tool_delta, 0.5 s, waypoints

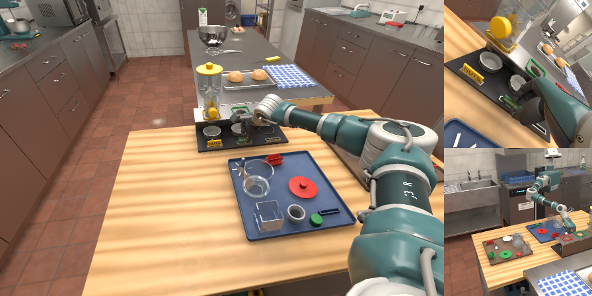R 100 510 659, -1 100 8, -24 -8 97, 13, tips 15 33 125, 24 62 126, 6 61 126, -10 41 61, -22 40 55. Base. Head -30 41. Camera 579, 0 66 75, 100 0 0

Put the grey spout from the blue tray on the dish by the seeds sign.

R462314429505518504549t500475500i500525500m500525500r500499504l500499504 B500500500
